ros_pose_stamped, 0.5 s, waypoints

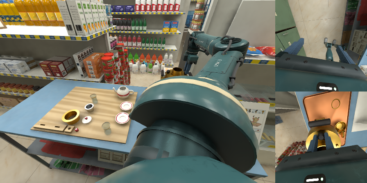R 67 -806 1055, 0 -1 -100, -37 93 -1, 24. L 452 370 1133, 0 0 -100, 0 -100 0, 110. Base. Head -63 38. Camera 69 -77 1383, 36 -70 -62, -89 -46 0
right_pose: {position: {x: 0.0670, y: -0.8056, z: 1.0554}, orientation: {x: 0.189, y: -0.982, z: 0.005, w: 0.000}}
right_gripper: {position: 0.0236}
left_pose: {position: {x: 0.4521, y: 0.3696, z: 1.1332}, orientation: {x: 1.000, y: 0.000, z: 0.000, w: 0.000}}
left_gripper: {position: 0.1100}
base: {forward: 0.0000, left: 0.0000, turn_left: 0.000}
head: {pan: -1.098, tilt: 0.663}

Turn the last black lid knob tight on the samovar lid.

right_pose: {position: {x: 0.0673, y: -0.8057, z: 1.0601}, orientation: {x: 0.209, y: -0.978, z: 0.005, w: 0.001}}
right_gripper: {position: 0.0386}
left_pose: {position: {x: 0.4523, y: 0.3696, z: 1.1331}, orientation: {x: 1.000, y: 0.000, z: 0.000, w: 0.000}}
base: {forward: 0.0001, left: 0.0000, turn_left: 0.000}
head: {pan: -1.096, tilt: 0.663}
